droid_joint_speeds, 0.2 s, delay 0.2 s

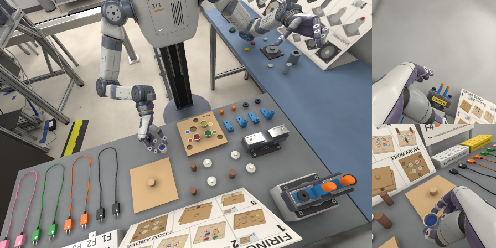R joints 24 33 -32 114 0 -75 109, 617 -200 66, 58 43 -69, 60 -80 0, 15, tips 15 26 124, 15 68 125, 7 44 68, -10 41 61, -22 40 55. L joints -3 40 28 124 75 -35 43, 523 342 303, 61 -77 -19, -75 -49 -44, 96, tips 15 12 123, 21 -106 124, 4 -106 125, -13 -107 122, -28 -104 102. Torso joints 694. Base. Camera 939 -105 665, -54 4 -84, 27 95 -13

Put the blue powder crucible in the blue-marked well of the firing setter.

[0.01, -0.32, -0.33, 0.13, -0.29, -0.22, 0.00, 1.00, 0.000, 0.000, 0.000, 0.000, 0.000, 0.000, 0.000, 0.000, 0.000, 0.000, 0.000, 0.000, 0.000, 0.000, 0.000, -0.01, 0.00, 0.00, 0.00, 0.00, 0.00, -0.01, 0.00, 0.000, 0.000, 0.000, 0.000, 0.000, 0.000, 0.000, 0.000, 0.000, 0.000, 0.000, 0.000, 0.000, 0.000, 0.000, 0.003, 0.000, 0.000, 0.00]
